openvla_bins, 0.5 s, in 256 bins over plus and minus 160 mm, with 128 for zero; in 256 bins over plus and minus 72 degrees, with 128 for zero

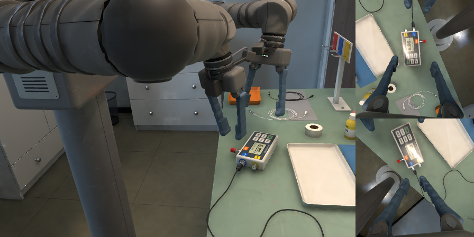R 134 29 722, 26 85 45, 68 17 -71, 30. L 235 -33 829, -9 96 25, -69 -24 68, 97. Camera 489, -9 -89 -44

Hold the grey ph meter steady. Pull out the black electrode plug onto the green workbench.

133 145 136 125 116 119 61 129 149 132 125 114 125 193
